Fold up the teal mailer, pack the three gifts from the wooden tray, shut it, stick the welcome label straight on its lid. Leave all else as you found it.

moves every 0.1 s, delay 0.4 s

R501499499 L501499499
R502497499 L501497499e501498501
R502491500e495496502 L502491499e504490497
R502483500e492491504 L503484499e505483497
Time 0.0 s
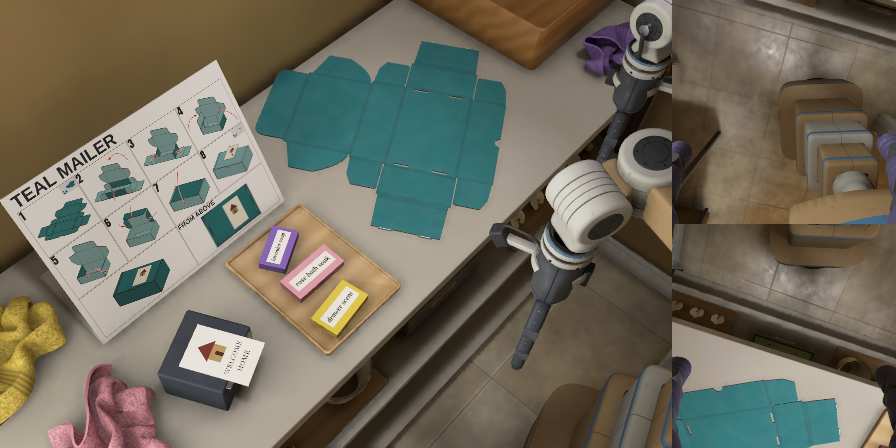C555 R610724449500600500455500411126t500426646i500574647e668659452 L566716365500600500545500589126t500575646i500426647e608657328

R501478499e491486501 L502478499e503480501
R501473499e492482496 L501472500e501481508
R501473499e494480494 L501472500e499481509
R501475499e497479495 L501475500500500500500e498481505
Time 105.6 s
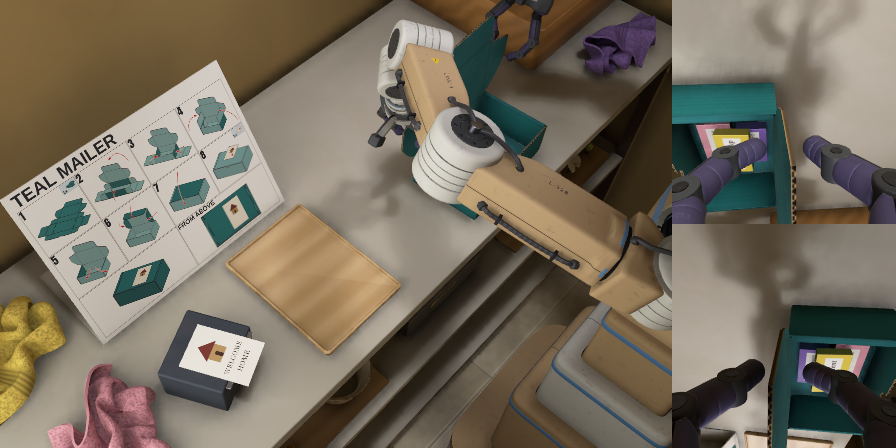C555 R582748528471594480573508432026t500478646i500521646e654675519 L533749472515594532420492560025t500522646i500480647e539676397

R504499497500504499500t500505500i500495500 L504499497499496499500t500496500i500505500
R504499497500505499500t500505500i500495500 L504499497499495499500t500496500i500505500
R503499496499506499500t500505500i500495500 L504499497500494499500t500496500i500505500
R505499495499509499500t500499500i500495500 L505499496500491499500t500496501i500505500
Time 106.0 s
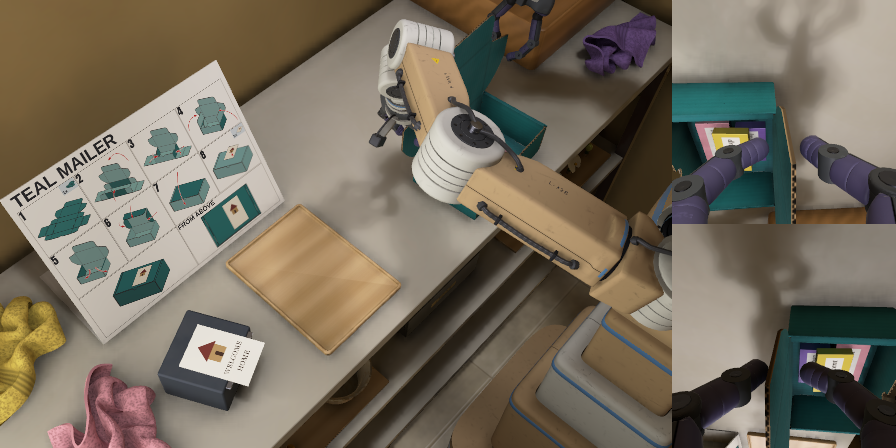C555 R582748528471594480571507430020t500482646i500518646e655675520 L533749472514594532419493558019t500519646i500483647e539676396

R506499494499512499500t500498500i500495500 L507498496499488499500t500496501i500505500
R507499491498519499500i500495500 L510499495498481498500t500495500i500506500
R508499488496526498500i500495500 L513499495499474496500t500498499i500502499
R508499484495532499500t500503499i500498499 L516499495500468495500t500494497i500508496
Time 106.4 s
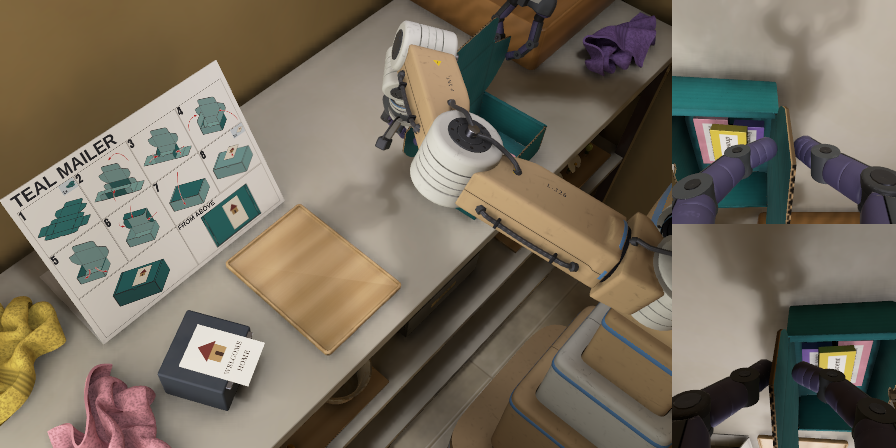C555 R583748527470594482565506425009t500487646i500513647e657676521 L534749471513594532415494552009t500514646i500488647e538676395

R507499482494536500500t500508497i500493496 L518499496500465494500t500488494i500516491
R505499482493538501500t500513495i500486492e504506503 L519499499502463494500t500485492i500521488e502498504
R502500481493539502500t500516493i500481490e500498499 L519500502503461493500i500520489e504494507
R498499480493538503500i500485492e493498496 L519500505505461493500t500484493
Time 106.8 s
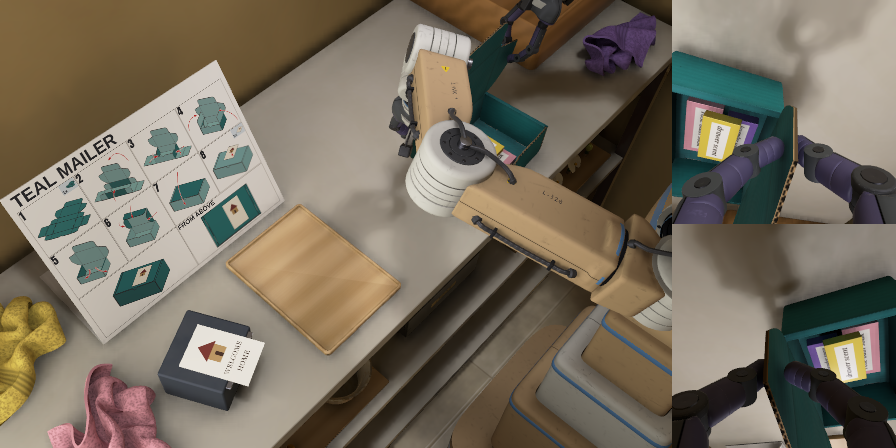C555 R586748524468594488542502409006t500485647i500507647e662677525 L538749470507594534403498526001t500511647i500493647e536678392

R495500479493538505500i500487493e490503496 L519500507507461494500e509498516
R495502479495536509500e490506496 L518502506510464497500e511495518
R497504480498532512500e489500494 L519503506512469500500e514492520
R496504483500519510500e489498493 L516503506509481502500e513494519
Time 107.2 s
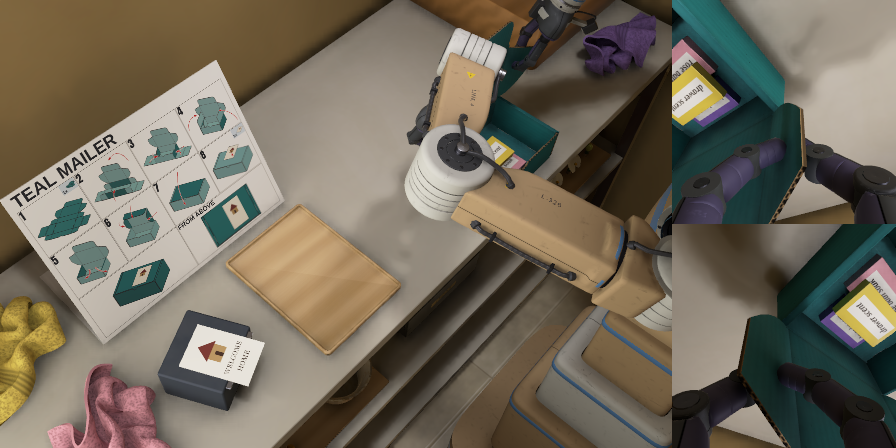C555 R587749517463593499486494401000t500486646i500502644e666679528 L545749469495593537404506471000t500510645i500495645e536678392

R495503488502506506500 L511502505505493503500
R496503491502501504500 L508501504503499504500
R498502493502500503500 L507502502503501503500
R499501496502499502500 L505501501
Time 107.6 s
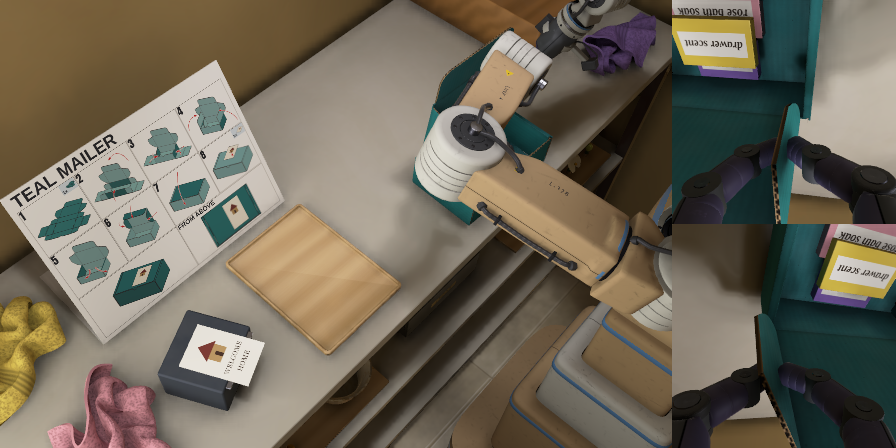C555 R586749510455588515440483422000t500488645i500503644e662679526 L552750472478588542433518428000t500508645i500494646e540676399

L503500501501501501500
hold
hold
R502504496502500503500 L506503498502501503500
